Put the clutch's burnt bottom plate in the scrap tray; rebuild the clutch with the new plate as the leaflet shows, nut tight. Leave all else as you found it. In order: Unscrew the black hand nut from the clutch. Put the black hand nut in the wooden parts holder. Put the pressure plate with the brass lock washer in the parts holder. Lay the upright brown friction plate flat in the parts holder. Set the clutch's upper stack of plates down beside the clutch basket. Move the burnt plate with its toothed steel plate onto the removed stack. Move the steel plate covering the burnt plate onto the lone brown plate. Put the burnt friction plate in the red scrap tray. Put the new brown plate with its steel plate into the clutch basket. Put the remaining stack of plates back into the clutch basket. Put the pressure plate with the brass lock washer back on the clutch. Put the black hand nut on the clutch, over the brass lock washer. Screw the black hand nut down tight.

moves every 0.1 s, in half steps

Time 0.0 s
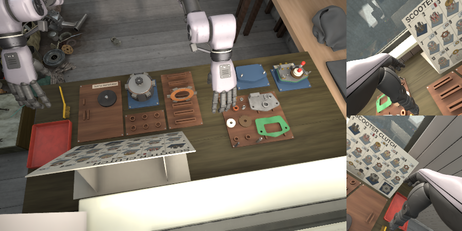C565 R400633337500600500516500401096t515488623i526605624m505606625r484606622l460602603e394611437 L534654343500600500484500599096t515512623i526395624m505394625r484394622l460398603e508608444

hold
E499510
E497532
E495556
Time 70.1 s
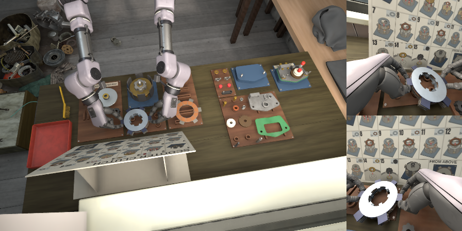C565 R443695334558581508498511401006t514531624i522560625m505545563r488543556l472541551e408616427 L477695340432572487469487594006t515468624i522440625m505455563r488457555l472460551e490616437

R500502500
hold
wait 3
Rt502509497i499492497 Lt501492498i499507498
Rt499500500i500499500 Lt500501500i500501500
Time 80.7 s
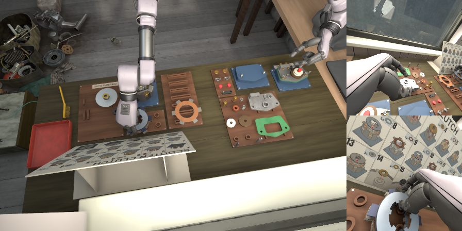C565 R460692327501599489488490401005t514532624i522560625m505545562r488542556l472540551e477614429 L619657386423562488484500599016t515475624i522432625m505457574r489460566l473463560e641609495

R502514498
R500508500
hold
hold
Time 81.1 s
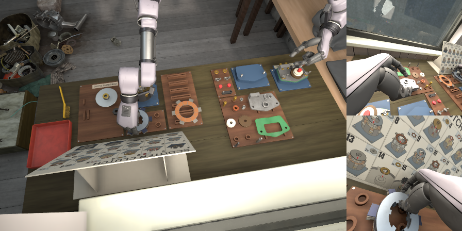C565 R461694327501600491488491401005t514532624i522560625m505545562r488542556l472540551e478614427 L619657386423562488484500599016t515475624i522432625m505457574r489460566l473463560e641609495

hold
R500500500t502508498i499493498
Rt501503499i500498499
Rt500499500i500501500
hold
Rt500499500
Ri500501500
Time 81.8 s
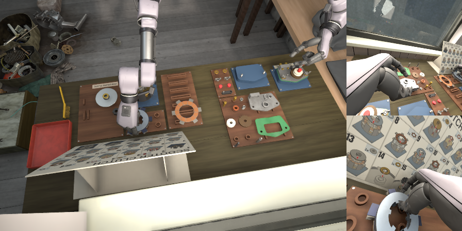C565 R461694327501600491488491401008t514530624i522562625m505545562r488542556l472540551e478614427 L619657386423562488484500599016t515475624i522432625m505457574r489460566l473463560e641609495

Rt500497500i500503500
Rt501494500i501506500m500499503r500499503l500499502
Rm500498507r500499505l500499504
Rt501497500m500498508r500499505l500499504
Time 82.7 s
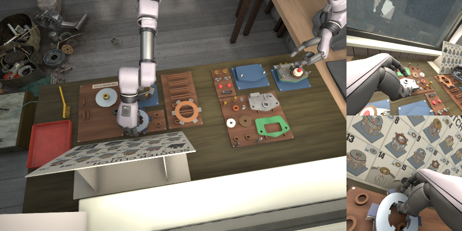C565 R461694327501600491488491401017t515524624i522568625m505544574r489540566l473538559e478614427 L619657386423562488484500599016t515475624i522432625m505457574r489460566l473463560e641609495

hold
hold
R500500500494500499500
R498500502488500498500
R497500506486498498500
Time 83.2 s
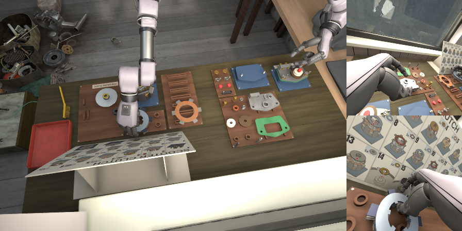C565 R460694327502599485488486402017t515524624i522568625m505544574r489540566l473538559e477614428 L619657386423562488484500599016t515475624i522432625m505457574r489460566l473463560e641609495

R497500506488498498500
R500500502492500499500
hold
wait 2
Rt500501500i500499500
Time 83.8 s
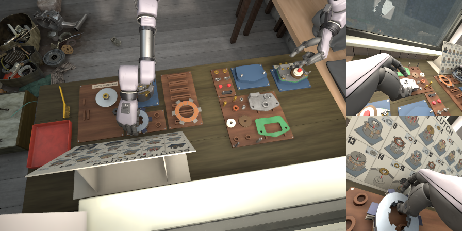C565 R460694327503598481488481402017t515524624i522568625m505544574r489540566l473538559e477614430 L619657386423562488484500599016t515475624i522432625m505457574r489460566l473463560e641609495

Rt500505500i500495500
hold
Rt500504500i500495500
Rt500504500i500495500
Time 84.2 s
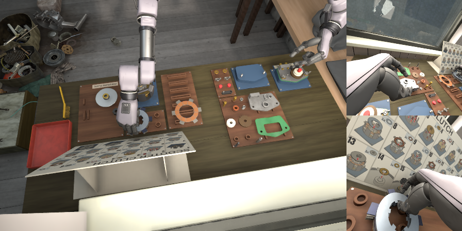C565 R460694327503598481488481402010t515529624i522563626m505544574r489540566l473538559e477614430 L619657386423562488484500599016t515475624i522432625m505457574r489460566l473463560e641609495

Ri500495500
Rt500501500i500498500
Rt501505499i500494498m500500499r500500499
Rt501510497i499491496m500500497r500500497l500500498
Rt501511497i499489496
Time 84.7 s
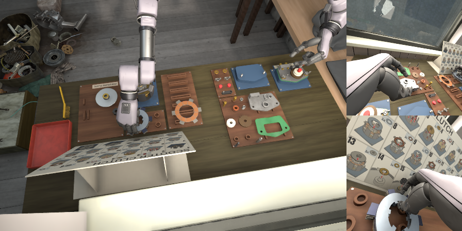C565 R460694327503598481488481402007t514530624i522561625m505544572r489540564l473538558e477614430 L619657386423562488484500599016t515475624i522432625m505457574r489460566l473463560e641609495

Rt502513496i499489496m500500497r500500497l500500497
Rt502512497m500500497r500500497
Rm500500497l500500498
Rm500500497r500500497l500500498
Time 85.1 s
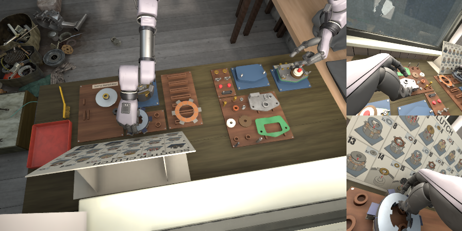C565 R460694327503598481488481402006t514531624i522560625m505544568r489540561l473538555e477614430 L619657386423562488484500599016t515475624i522432625m505457574r489460566l473463560e641609495

hold
Rt503511497m500500497r500501497l500501498
R500494500
R500482500m500500497r500501498l500501498
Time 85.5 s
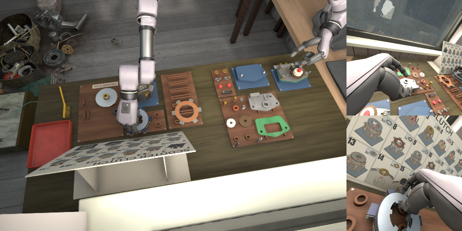C565 R460693327503598481488481402006t514531624i522560625m505544565r488541557l473539553e477615431 L619657386423562488484500599016t515475624i522432625m505457574r489460566l473463560e641609495

R498474500
R498472500
R500476498m500501499r500501499l500501499
R502488500
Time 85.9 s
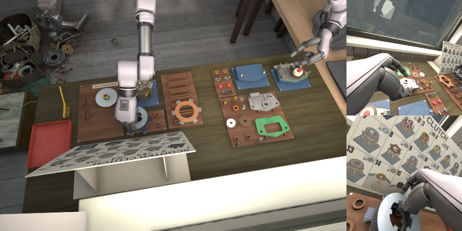C565 R460687327503598481488481403007t514531624i522560625m505544563r488542556l472539551e475615434 L619657386423562488484500599016t515475624i522432625m505457574r489460566l473463560e641609495

hold
hold
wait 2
R506500501
R516500502
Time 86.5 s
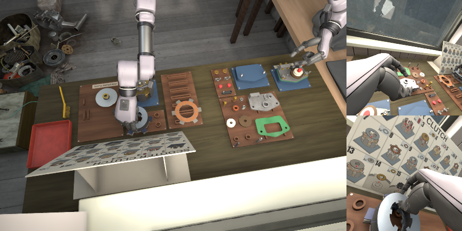C565 R461687327503598481488481403007t514531624i522560625m505545563r488543556l472540551e475615434 L619657386423562488484500599016t515475624i522432625m505457574r489460566l473463560e641609495

R529502507
R541504508
R555506513
R565506514
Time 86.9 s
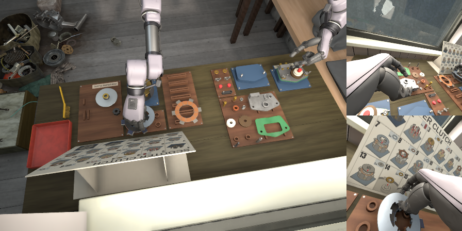C565 R468688329503598481488481403007t514531624i522560625m505545563r488543556l472540551e480617437 L619657386423562488484500599016t515475624i522432625m505457574r489460566l473463560e641609495

R571506515
R576506516498500502500
R580508519
R580508519
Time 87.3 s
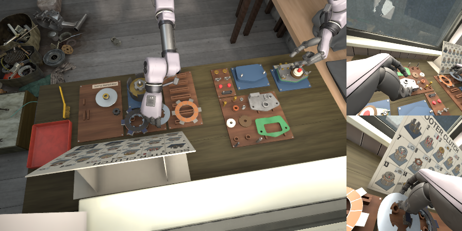C565 R485689333502598480488480403007t514531624i522560625m505545563r488543556l472540551e491619441 L619657386423562488484500599016t515475624i522432625m505457574r489460566l473463560e641609495

R580508517
R576506516
R574508518500502500500
R568508517
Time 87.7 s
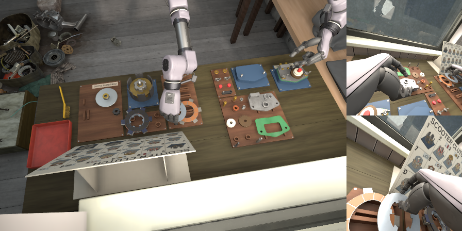C565 R502691336501598480488480403007t514531624i522560625m505545563r488543556l472540551e502619445 L619657386423562488484500599016t515475624i522432625m505457574r489460566l473463560e641609495

R557506513498500500500
R545504509
R533504507
R521502505
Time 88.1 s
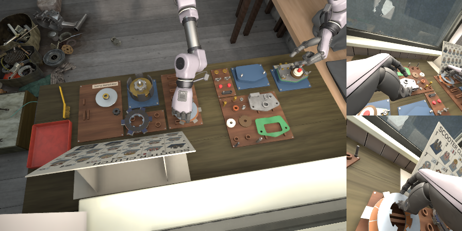C565 R513692339501598479488479403007t514531624i522560625m505545563r488543556l472540551e508619446 L619657386423562488484500599016t515475624i522432625m505457574r489460566l473463560e641609495

R510500502
hold
R500500500
hold
hold
